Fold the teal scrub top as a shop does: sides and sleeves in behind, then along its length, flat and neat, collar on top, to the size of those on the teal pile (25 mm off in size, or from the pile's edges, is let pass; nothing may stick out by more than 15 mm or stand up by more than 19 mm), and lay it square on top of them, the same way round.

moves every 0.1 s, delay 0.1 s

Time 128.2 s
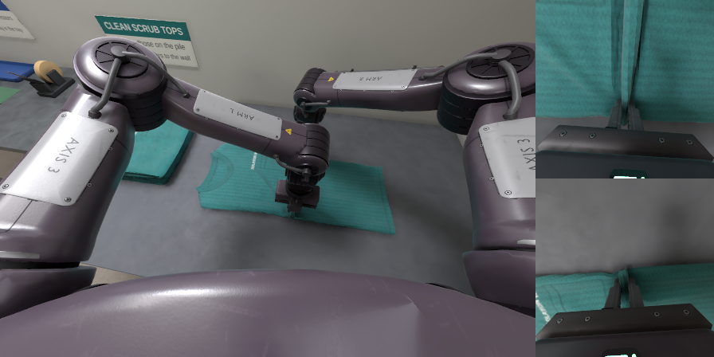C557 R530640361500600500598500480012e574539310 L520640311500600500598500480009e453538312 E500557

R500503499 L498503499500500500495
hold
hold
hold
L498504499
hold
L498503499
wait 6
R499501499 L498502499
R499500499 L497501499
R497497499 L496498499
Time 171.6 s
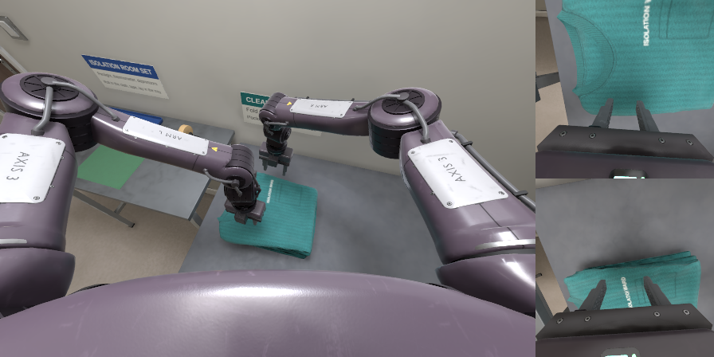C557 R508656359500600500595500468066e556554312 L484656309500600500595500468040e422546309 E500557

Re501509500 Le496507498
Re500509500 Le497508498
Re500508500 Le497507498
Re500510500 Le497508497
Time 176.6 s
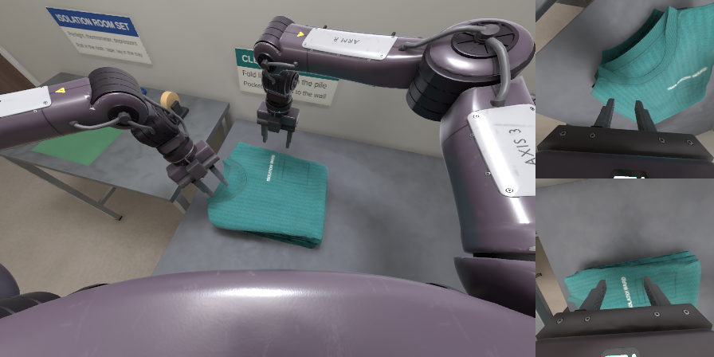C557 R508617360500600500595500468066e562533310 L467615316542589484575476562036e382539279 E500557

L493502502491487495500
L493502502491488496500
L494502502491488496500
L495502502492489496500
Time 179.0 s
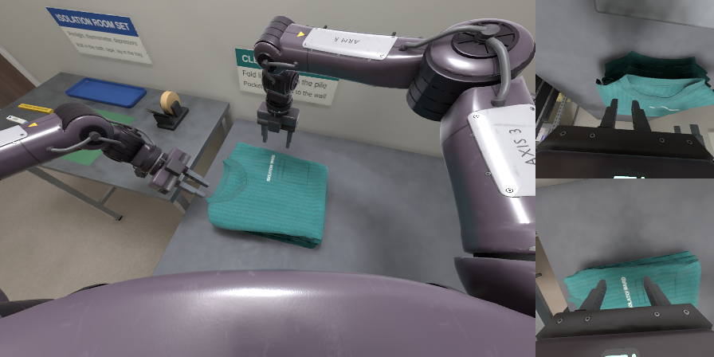C557 R508617360500600500595500468066e562533310 L457620317569570484523499597022e373549263 E500557

L495500482500495498500
L495500482500495499500
L495501483500494499500
L496502484500494498500
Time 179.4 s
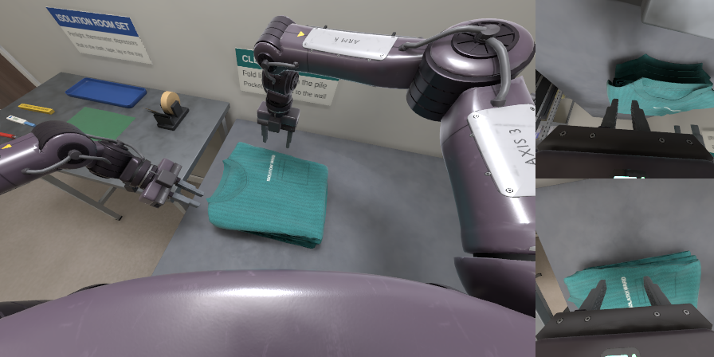C557 R508617360500600500595500468066e562533310 L454620309572568489515499599022e370550252 E500557

L497502485500496497500
L498504486499497496500
L499508488499497495500
L499512489500498495500
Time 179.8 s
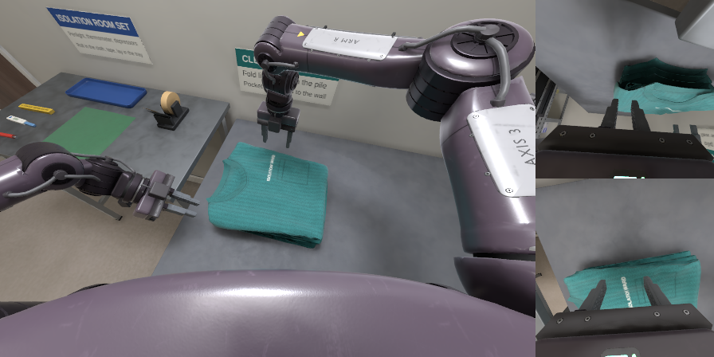C557 R508617360500600500595500468066e562533311 L452622303576564494509500600022e369551242 E500557

L500514490500499495500
L500515492500499495500
L500514494500499496500
L501512495500499497500
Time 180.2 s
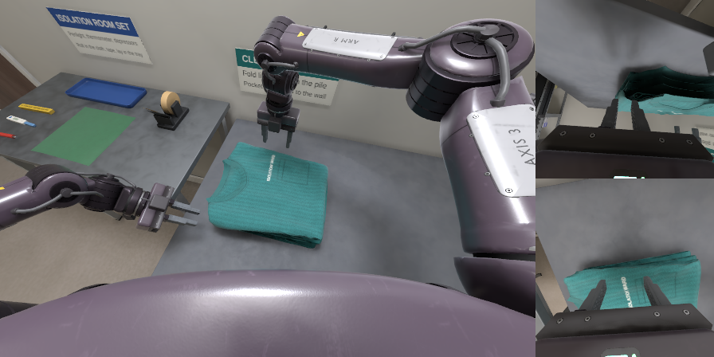C557 R508617360500600500595500468066e562534311 L452628300581559495507499600022e369551239 E500557

L502508497500499498500
L501505498500500499500
L501502498
hold
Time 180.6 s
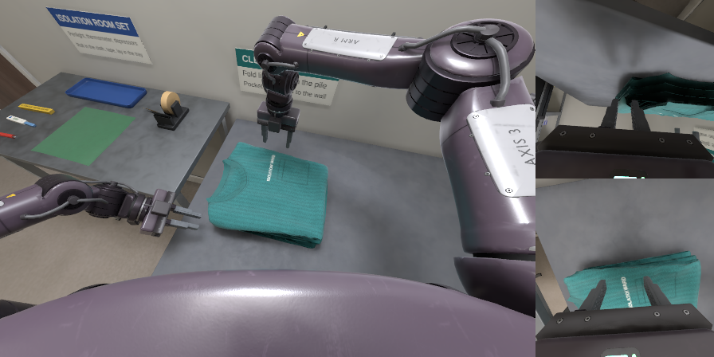C557 R508617360500600500595500468066e562534311 L452632299583556495506500600022e369551240 E500557

hold
L502500499500500499500
L504501499500502499500
L505503499500503499500
L505503499500503499500
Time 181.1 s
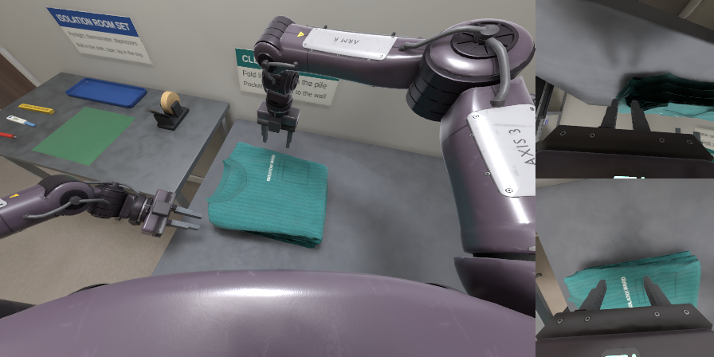C557 R508617360500600500595500468066e562534311 L453632299583555494507500600022e369552241 E500557

L505503498499503498500
L505502497499503498500
L505503498500503499500
L505503498500504499500
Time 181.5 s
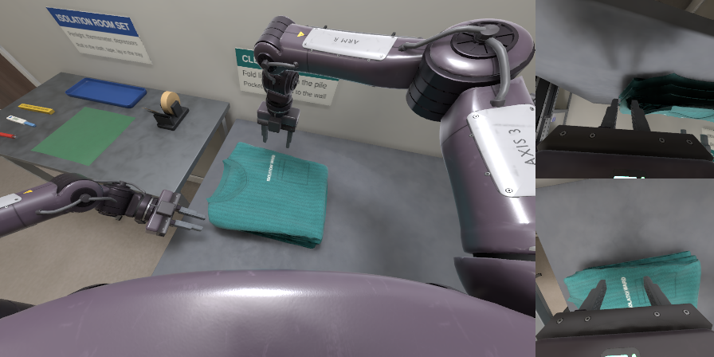C557 R508617360500600500595500468066e562534310 L455634298584553490512500599022e369552246 E500557

L505502498500503499500
L506502499500502499500
L506502499
L506501498
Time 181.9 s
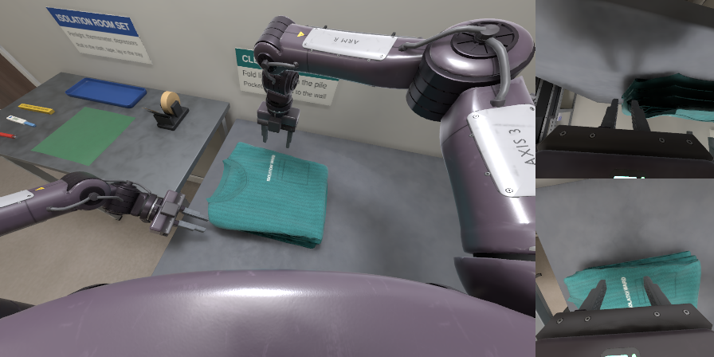C557 R508617360500600500595500468066e562534310 L457635298585551486516500599022e370553249 E500557

L506501497
L506500497
L506500498
L506500498
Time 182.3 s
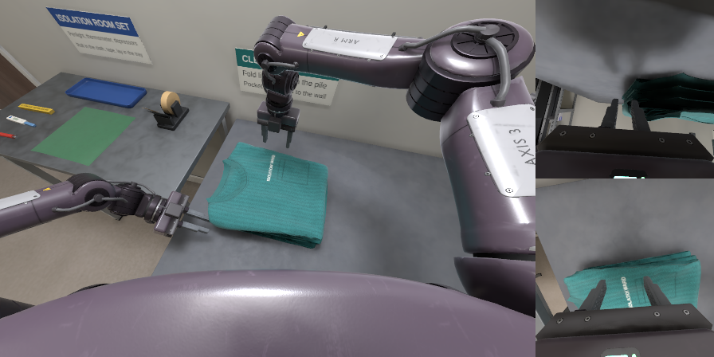C557 R508617360500600500595500468066e562533310 L459636297585551486517500599022e370554250 E500557

L507500498
L507499498
L507499498
L507499498
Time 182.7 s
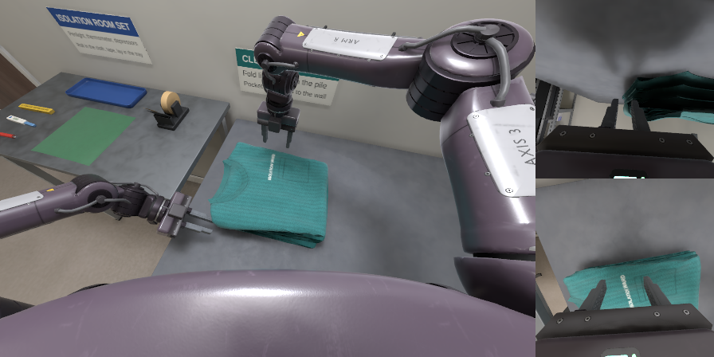C557 R508617360500600500595500468066e562534311 L461636297585551486516500599022e370554251 E500557

hold
hold
hold
hold
L501499499
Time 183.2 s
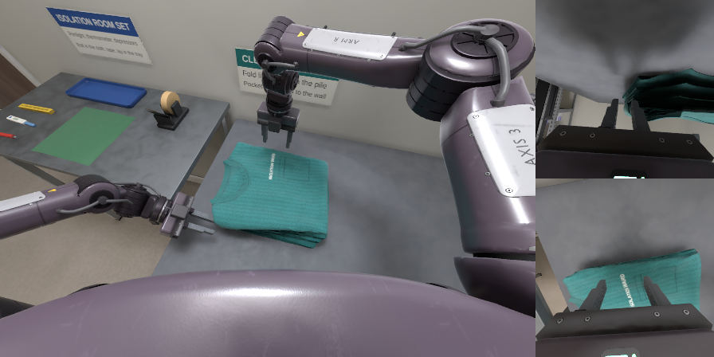C557 R508617360500600500595500468066e562534311 L463636297585551486517500599022e370554252 E500557

L501496498
L501494498
L502494498
L503495497
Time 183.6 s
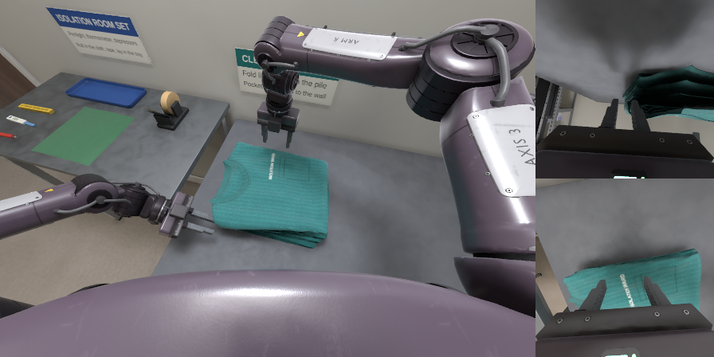C557 R508617360500600500595500468066e562533310 L463635296585551486516500599022e370554251 E500557

L504496497
L505498497
L506499497
L506499496
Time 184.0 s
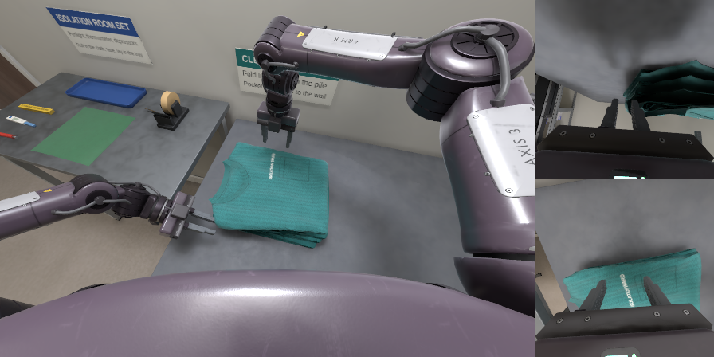C557 R508617360500600500595500468066e562533311 L464633295585551486516500599022e370554250 E500557

L506500497
L506501498
L505501498e501499505
Le501498504
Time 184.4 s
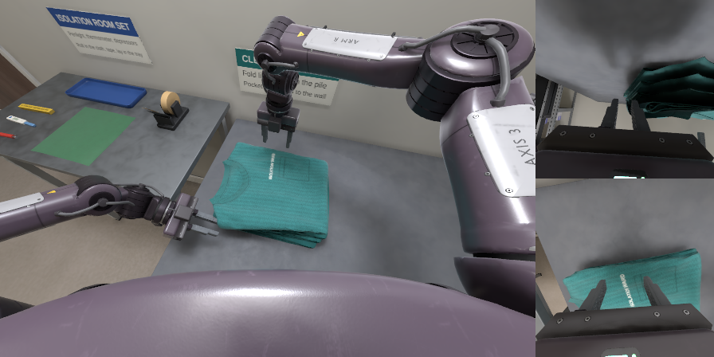C557 R508617360500600500595500468066e562533311 L466634295585551486516500599022e370554251 E500557

hold
hold
hold
L503500498501500501500
L504500496
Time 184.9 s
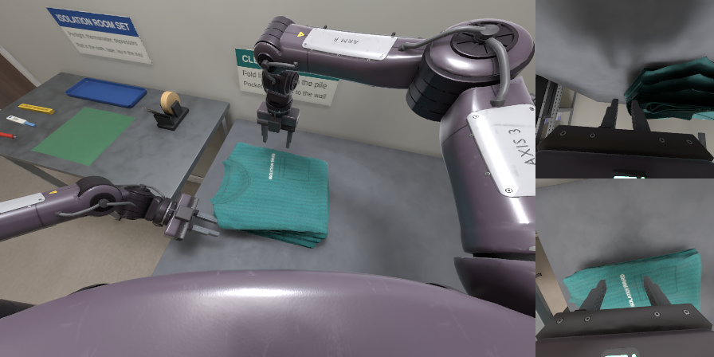C557 R508617360500600500595500468066e562534310 L467634294585551486516500599022e370553251 E500557

L504500496
L504500497
hold
L501500498
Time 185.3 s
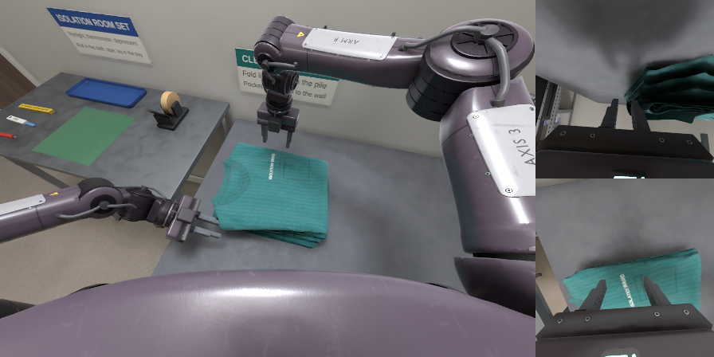C557 R508617360500600500595500468066e562534311 L468634293584552486516500599022e370554251 E500557

hold
hold
hold
L501499500500500500478
L502499501
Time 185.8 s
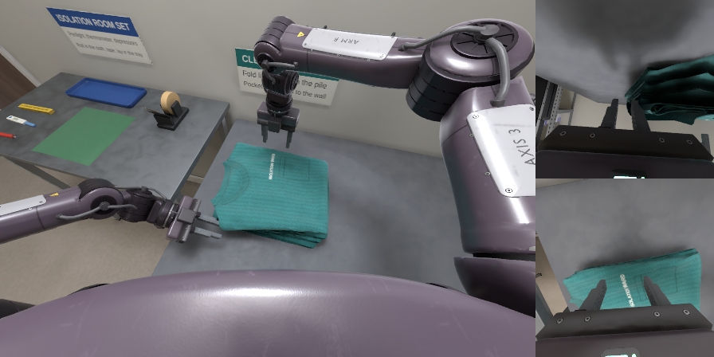C557 R508617360500600500595500468066e562534311 L468634293584552486516500599022e370554251 E500557

L502499501
L501499501
hold
L501499500
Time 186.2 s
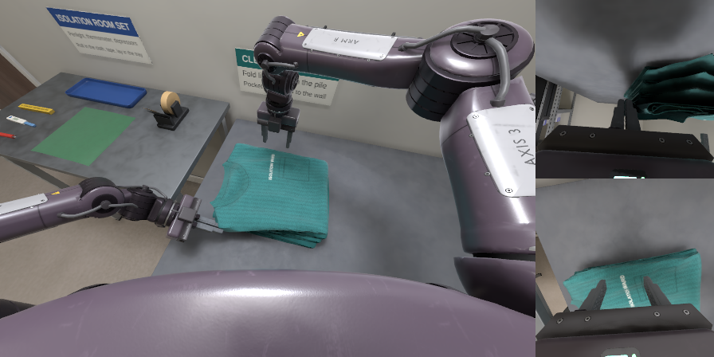C557 R508617360500600500595500468066e562534310 L468634294584552486516500599002e370554252 E500557

hold
hold
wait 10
L500497499503500500500
L500496500507501501500
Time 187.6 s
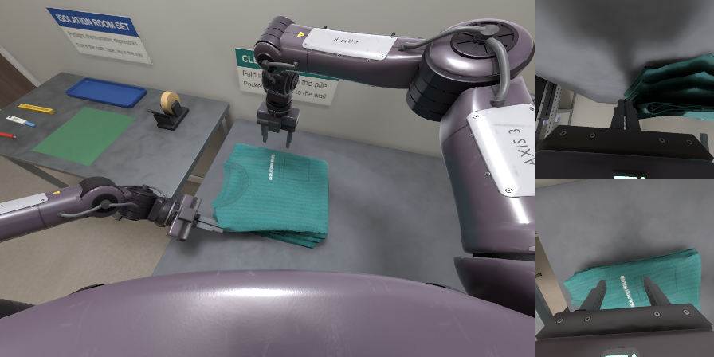C557 R508617360500600500595500468066e562534310 L468634294584552486516499599002e370554252 E500557

L500495500509501501500
L500495500509500501500
L499494500510500501500
L499494500512501501500
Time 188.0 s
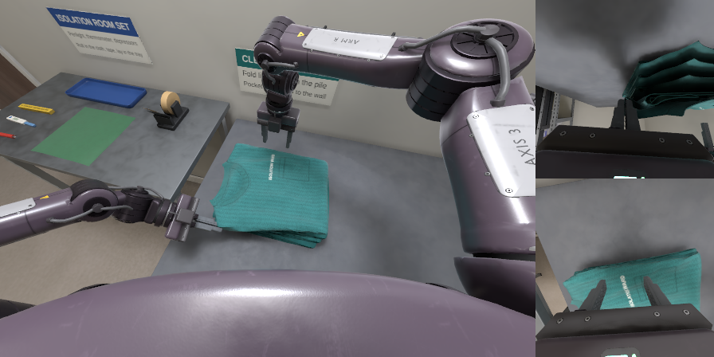C557 R508617360500600500595500468066e562534311 L468632295584554493517486598002e370553248 E500557

L500494501512501501500
L500494501513501501500
L499495502514501501500
L500495502514501501500
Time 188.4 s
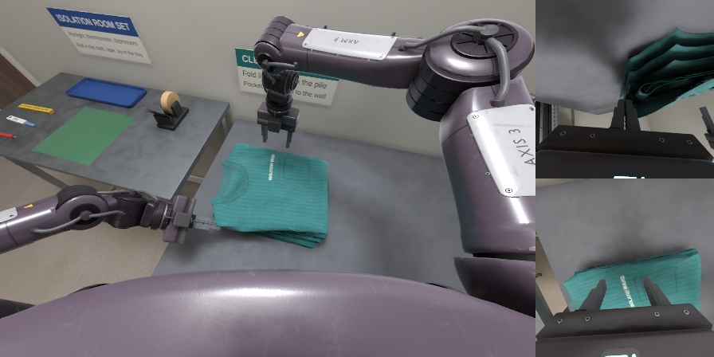C557 R508617360500600500595500468066e562534311 L467630295583556502519468593002e369552242 E500557

L500495502515501501500
L500494503516502501500
L501494503516503500500
L501495505516502500500
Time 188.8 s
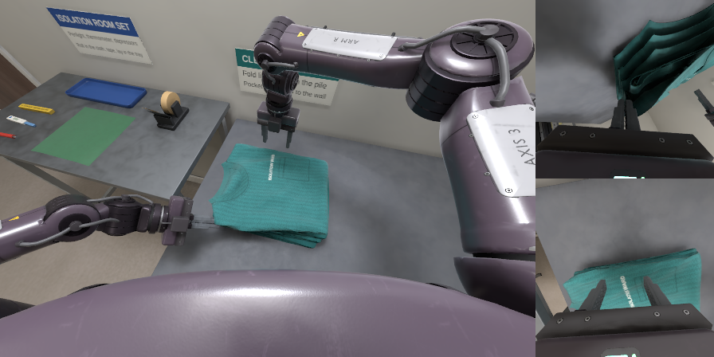C557 R508617360500600500595500468066e562534311 L467628297582555513522448582002e369551236 E500557

L502496505516502500500
L502496505516502500500
L502496506516502500500
L502497506516502501500e501503498
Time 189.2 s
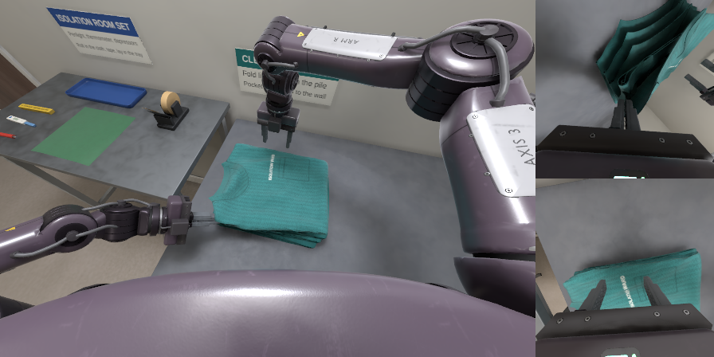C557 R508617360500600500595500468066e562534311 L467626300583550523524429567002e369550232 E500557

L502498506516503500500
L501498506515503500500
L501499505514503499500
L502499506513503499500
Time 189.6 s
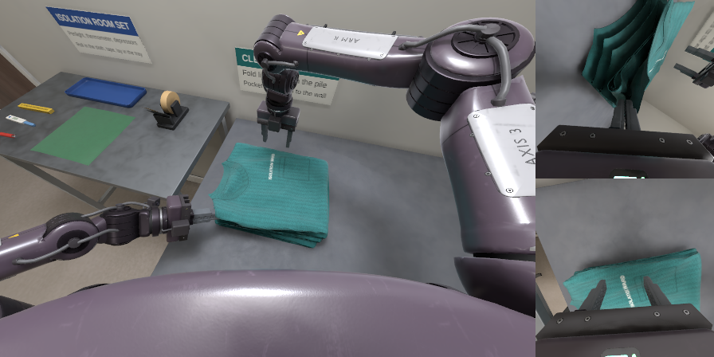C557 R508616360500600500595500468066e562533311 L468625302584545530527417550002e369550232 E500557

L503500506512502499500
L502500506512502499500
L502500505512502499500
L502500505511502499500
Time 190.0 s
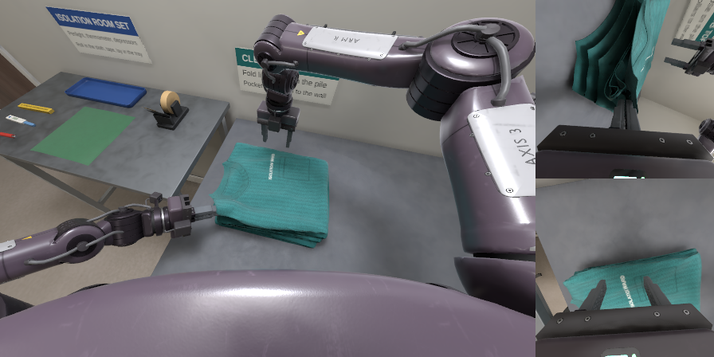C557 R508616360500600500595500468066e562533311 L468625306586536535527408530002e369551235 E500557

L502501505509502499500
L503500505509502500500
L502501504508502500500
L502501503507502499500
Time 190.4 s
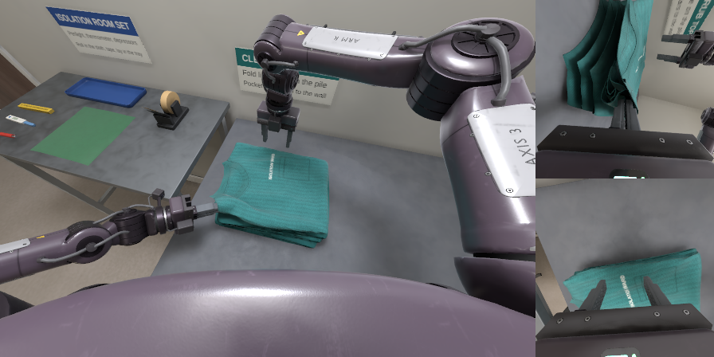C557 R508616360500600500595500468066e562533311 L469626308588530537526405515002e369552239 E500557

hold
hold
hold
hold
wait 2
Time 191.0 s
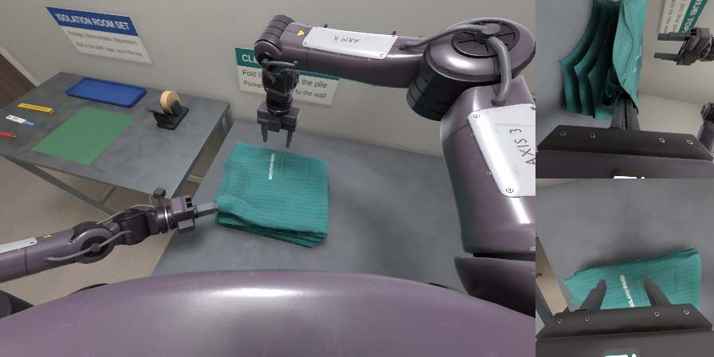C557 R508616360500600500595500468066e562533311 L469626309589528537526404511002e369553241 E500557

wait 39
R500499496500499500484
R498499492e499494499
R496497486500499500500e501490498 L501500498
R494497480e502488497 L500500497
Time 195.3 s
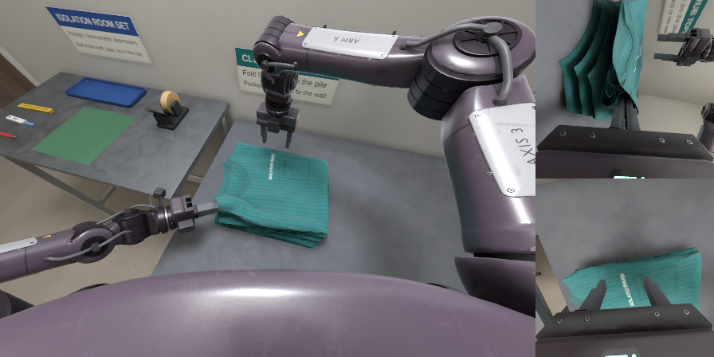C557 R507616359500600500595500469066e562532310 L469626309589528537526404511002e369553242 E500557

R492497475500498500500e501484495 L500500497
R490496472e500481494 L500500497
R488497467500498500500e498481494 L500500497
R487499464500498500500e498486495 L500500498500500501500
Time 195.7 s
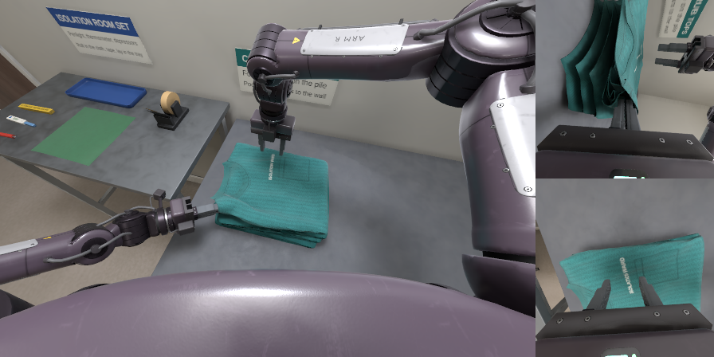C557 R504615350500600500596500471050e563525308 L469627308589528537526404511002e369553241 E500557

R487500462500498500500e499495498 L500500497
R486500462500498501500e498499500
R486500461500498501500 L501500497
R485500461500498500500 L501501497
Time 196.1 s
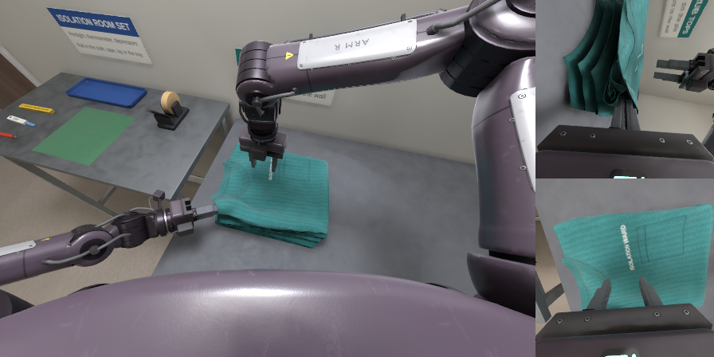C557 R497616333500600501597500474050e563522307 L469627308588529537526404511002e369553241 E500557

R486501462499498500500 L500500497
R487501464499498500500 L500500497
R489503467 L500500497
R491505470500499500500 L500500497
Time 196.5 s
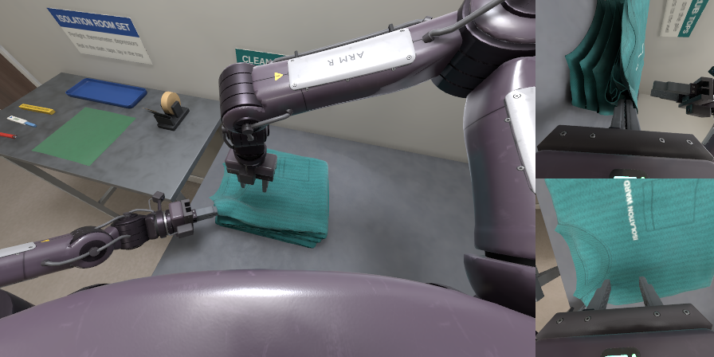C557 R490616317500600500597500477050e560522308 L468628307588529537526404511002e369553241 E500557

R493505474 L500500497
R494505478500499500500 L501500497
R496504484e492500500
R498502491 L500500498
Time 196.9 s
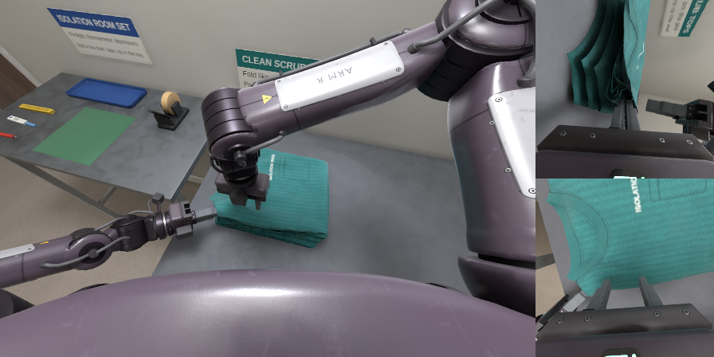C557 R487618306500600500598500478050e556524308 L468628306588529537526404511002e369553240 E500557

R500500495
hold
hold
hold
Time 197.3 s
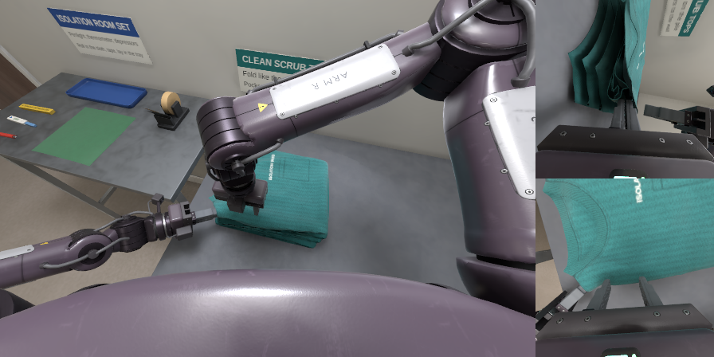C557 R486619303500600500598500478050e555524308 L468628306588529537526404511002e369553240 E500557

L501499499
hold
R501500500
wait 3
R500500499
R500503498
